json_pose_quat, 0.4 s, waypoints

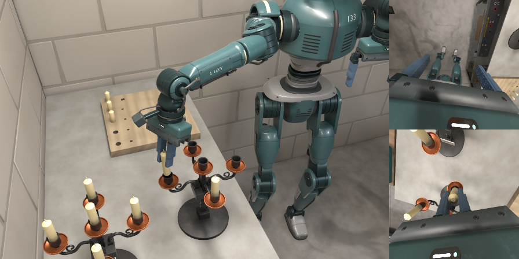R 547 -584 1144, 17 -16 -97, -74 -67 -1, 19. L 417 -4 1257, 0 0 -100, 0 -100 0, 110. Base. Camera 1214 -563 1780, -77 7 -63, 10 99 -2
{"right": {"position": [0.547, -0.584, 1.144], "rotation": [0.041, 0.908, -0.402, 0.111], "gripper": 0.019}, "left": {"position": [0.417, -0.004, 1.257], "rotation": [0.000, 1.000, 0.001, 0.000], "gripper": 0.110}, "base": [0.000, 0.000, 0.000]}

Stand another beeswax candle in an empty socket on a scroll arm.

{"right": {"position": [0.548, -0.582, 1.140], "rotation": [0.042, 0.908, -0.402, 0.107], "gripper": 0.000}}
